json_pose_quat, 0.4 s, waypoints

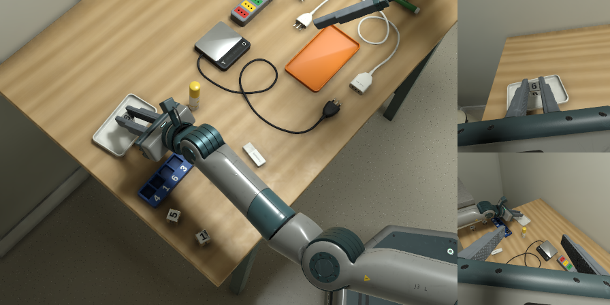R 545 -340 374, 82 14 -56, 18 -98 3, 128. L 912 -182 59, 71 -45 -54, -53 -85 1, 24. Camera 690 512 1409, -1 -43 -90, -99 -11 6
{"right": {"position": [0.545, -0.340, 0.374], "rotation": [0.031, -0.880, -0.086, -0.467], "gripper": 0.128}, "left": {"position": [0.912, -0.182, 0.059], "rotation": [0.135, 0.845, -0.242, 0.458], "gripper": 0.024}}

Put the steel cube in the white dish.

{"right": {"rotation": [0.031, -0.879, -0.087, -0.467]}, "left": {"position": [0.914, -0.180, 0.042], "gripper": 0.000}}
